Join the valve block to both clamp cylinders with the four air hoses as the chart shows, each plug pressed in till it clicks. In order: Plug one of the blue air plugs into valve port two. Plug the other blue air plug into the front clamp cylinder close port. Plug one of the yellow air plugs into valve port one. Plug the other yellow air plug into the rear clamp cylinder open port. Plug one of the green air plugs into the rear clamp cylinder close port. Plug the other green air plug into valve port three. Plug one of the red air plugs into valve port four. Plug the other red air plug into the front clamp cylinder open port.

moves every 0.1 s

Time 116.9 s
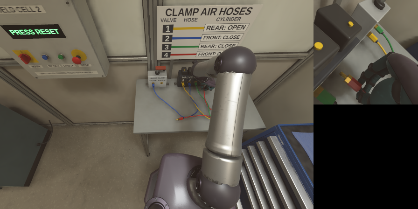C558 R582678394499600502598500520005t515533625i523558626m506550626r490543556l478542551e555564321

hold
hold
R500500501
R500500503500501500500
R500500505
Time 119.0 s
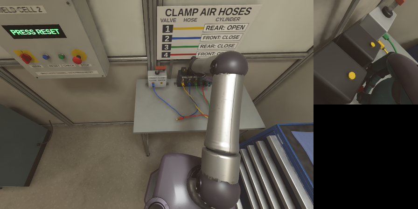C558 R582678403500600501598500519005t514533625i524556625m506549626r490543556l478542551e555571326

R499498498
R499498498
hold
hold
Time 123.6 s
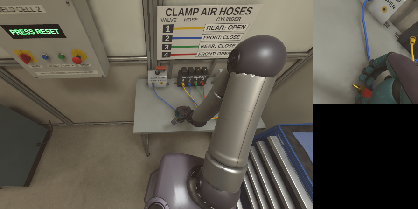C558 R536687341497600500474500597024t515527624i524566625m506566625r490540566l478540559e554548306

R518504503500500500500
R520501504
R520500504
R519501503
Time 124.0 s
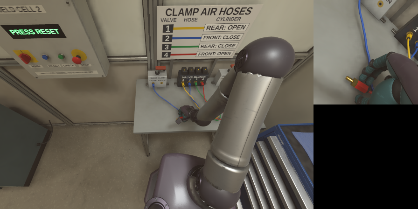C558 R542688343497600499474500597024t515527624i524566625m506567625r490540566l478540559e559550307

R514501502
hold
R504501500500500500500m500500501
hold
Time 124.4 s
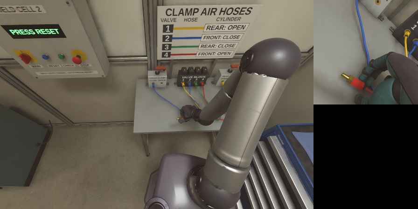C558 R545688344497600499474500596024t516527624i524566625m507566625r490540566l478540559e562550306

hold
Rt498500500
R502501499t499504500i500495500m500495500
R504501500
Rt500504500i500495500
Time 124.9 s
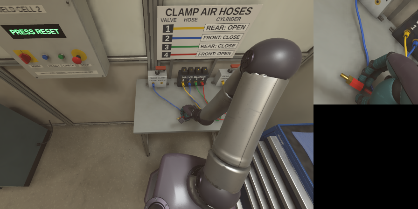C558 R545688344497600499474500596018t515529624i524563625m507563625r490540566l478540559e562550306

R503501499t500504500i500495500m499495500
Rt499504500i500495500m500495500
Rt499504500i499494500
R501501498t499500500i499499500m500495500
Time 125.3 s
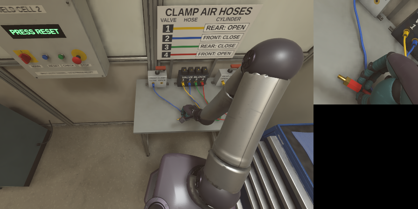C558 R545688344497600499474500596011t515532625i525559626m507558625r490540566l478540559e563550306

Rm500495500
Rm500495500
Rm500495500
Rm500495500
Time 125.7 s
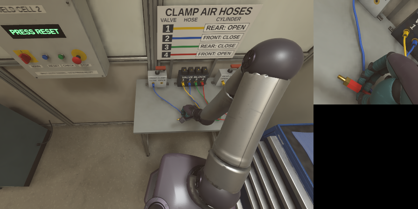C558 R545688344497600500474500596009t515532624i524559626m507552625r490540566l478540559e563550306

R501501498m500495500
R499498497t501506499i500497499m499498499
R496492496t501513497i499493498m499496498r500501498l501500499
R491481495499500501500t502520494i499490497m499493496r500500497l501500497
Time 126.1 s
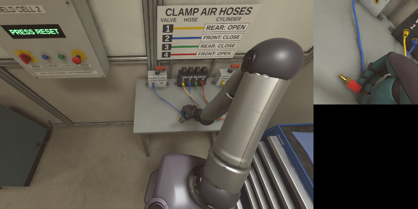C558 R545687343497600499474500597007t515532625i524557625m506550626r490540566l478540559e562549305

R485468495499500504500t502520494
R482459499498503508500t502514496i499493498m499494497r500500497
R480456506498508512500t501510498i499495499m499495498r500500497l501501498
R478462515498514512500t501510497l501501498
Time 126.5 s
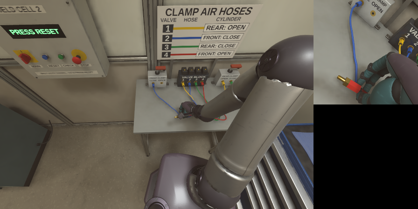C558 R539676343490599498477500597006t515533625i524556626m507551626r490540562l479540556e563541294

R474475521499519509500t501511497r500500497l500500498
R470486523499522505500m499494497l500500498
R468493524500522502500
R468494525500522500500t501513497i498493498m499493497r500501498l500501498
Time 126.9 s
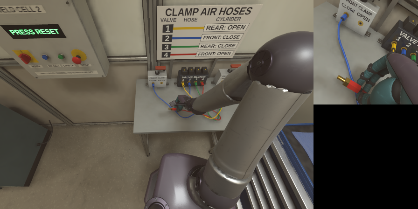C558 R530670351482598499499501600006t515533625i524556626m506551626r490540559l479540553e552538291

R469496525500522499500t501515495i498493497
R469496526500521499500t502517495i498492497m499492496
R468497526501520499500t502519494i498491496m499491495r499501499l500501499
R468497527501520499500t502521493i498490496m499489494
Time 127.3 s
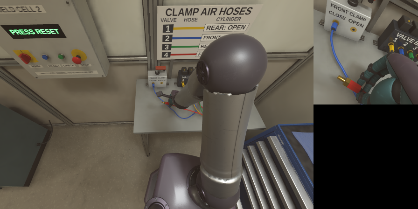C558 R520669359483598503523502597005t514533625i524556626m506550626r490541557l478541552e529540290

R467498528501519499500r500501499
R465498531501518499500r500501499
R463497533502519500500m497490495
R462496535502521500500r500501499
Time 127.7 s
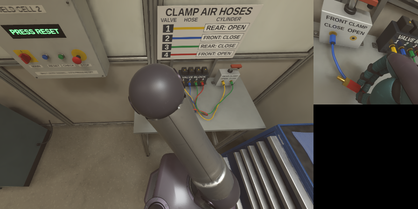C558 R510670368484599506543502590005t515533625i524555625m508550626r490542556l478542551e498551284

R465496533502524500500
R477496526503528500500
R491497516503532500500
R505497508503535500500t502518494i498493497m499491495
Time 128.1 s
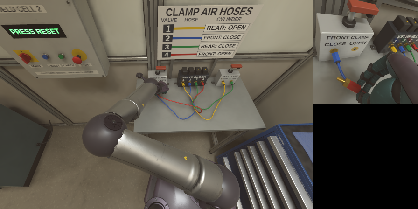C558 R502669378486598512568501574005t515533625i524555625m507550626r490543556l478542551e471579273

R512498503503537500500
R516499501503537500500t502520494i498492497m498490495
R518500500503537501500t502521493i499491497m498489494
R519500500503536501500
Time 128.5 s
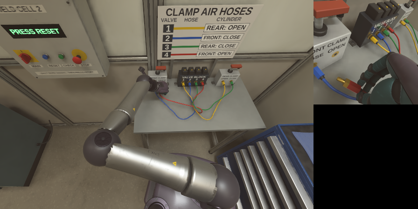C558 R506669379492598519591500541005t514533625i523554625m506551626r490543556l478542551e465597272

R518500500503533501500
R515500500502527501500t502522493
R511500500501519501500t502521493
R507500499501511500500t501517495i498493498m497491496
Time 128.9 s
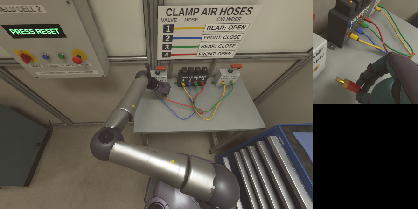C558 R511669380497597524600500510005t515533625i525554625m508551626r490543556l478542551e465604277

R503499499500505500500t501514496i498495498m497492496
R502499499t501512497m498492497
Rt502514496m499492496
Rt502516495i499494498m500491495
